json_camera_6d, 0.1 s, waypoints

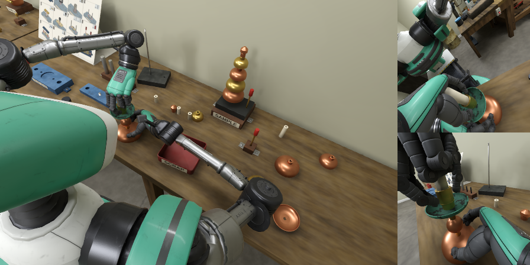R -258 -22 864, -79 36 49, -7 -85 52, 58, tips 18 9 125, 23 81 125, 8 83 124, -10 41 60, -21 40 54. L -262 -93 771, -6 62 78, 40 -70 59, 34, tips 15 -22 124, 24 -71 125, 6 -72 125, -10 -41 66, -22 -40 59. Base. Camera 717, 6 -62 -79
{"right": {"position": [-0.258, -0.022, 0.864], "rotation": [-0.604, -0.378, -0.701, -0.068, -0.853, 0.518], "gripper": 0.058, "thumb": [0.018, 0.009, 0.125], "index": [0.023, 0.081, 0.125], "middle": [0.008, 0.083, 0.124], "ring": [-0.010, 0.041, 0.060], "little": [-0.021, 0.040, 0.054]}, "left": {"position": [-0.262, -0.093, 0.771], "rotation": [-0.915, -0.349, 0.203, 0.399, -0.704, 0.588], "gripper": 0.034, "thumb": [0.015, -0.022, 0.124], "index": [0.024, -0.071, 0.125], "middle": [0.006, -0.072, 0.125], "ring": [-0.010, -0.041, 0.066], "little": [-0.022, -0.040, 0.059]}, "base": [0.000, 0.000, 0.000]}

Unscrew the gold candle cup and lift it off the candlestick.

{"right": {"position": [-0.259, -0.016, 0.870], "rotation": [-0.613, -0.391, -0.687, -0.063, -0.842, 0.535], "gripper": 0.043, "thumb": [0.015, 0.013, 0.125], "index": [0.023, 0.080, 0.125], "middle": [0.006, 0.080, 0.125], "ring": [-0.010, 0.041, 0.061], "little": [-0.022, 0.040, 0.054]}, "left": {"position": [-0.264, -0.095, 0.772], "rotation": [-0.814, -0.491, 0.311, 0.576, -0.614, 0.540], "gripper": 0.034, "thumb": [0.016, -0.022, 0.124], "index": [0.024, -0.072, 0.125], "middle": [0.006, -0.072, 0.125], "ring": [-0.010, -0.041, 0.065], "little": [-0.022, -0.040, 0.059]}, "base": [0.000, 0.000, 0.000]}
